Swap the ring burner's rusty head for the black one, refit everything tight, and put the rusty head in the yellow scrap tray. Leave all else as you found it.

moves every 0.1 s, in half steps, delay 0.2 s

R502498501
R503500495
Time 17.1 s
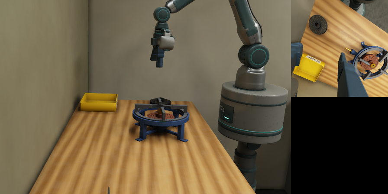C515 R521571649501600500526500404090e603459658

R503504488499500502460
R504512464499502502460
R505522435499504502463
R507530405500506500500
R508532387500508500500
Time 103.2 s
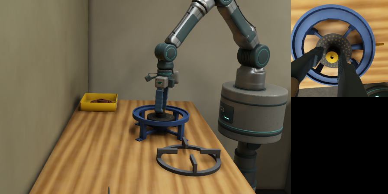C515 R524609590500600500526500597046e583479626

R501496492500494500460
R502498496500500500460
R502498502500500500469
hold
hold
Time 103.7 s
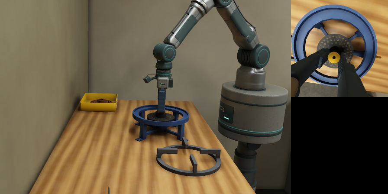C515 R522609589500600500505500600030e583480626

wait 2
R504498504500514500500
R506498504498532500500
R510498501498562500500
R512498500498590500500
R513498496498606501500
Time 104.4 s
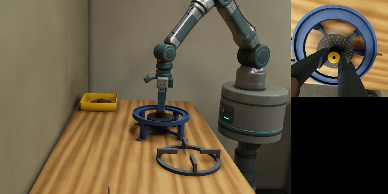C515 R523609589500600500516500599030e583480626

R512498494498610501500
R509498492497610500500
R508498491497608500500
R505498491497610501500
R503498490498610501500
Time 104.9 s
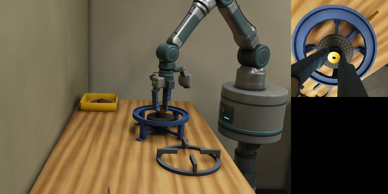C515 R526609587500600501589499546030e584480624

R499498490496610502500
R497498490496610503500
R494498494496610501500
R492498495498610501500
R490498498499610501500
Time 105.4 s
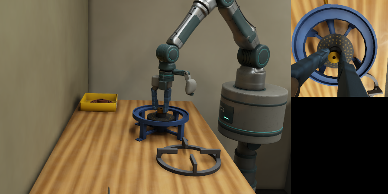C515 R525610583501600501586500449030e584481623

R488498499499610502500
R488498503499610502500
R488498506498610502500
R488496508498610502500
R490496510498610502500
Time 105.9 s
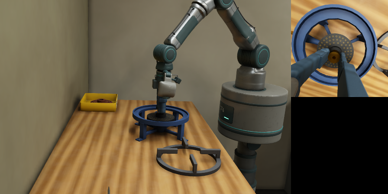C515 R522610581501600500502500400030e583483622

R492496512498610501500
R493496514498610501500
R495496517499610501500
R498496518500610500500
R502498518500610500500
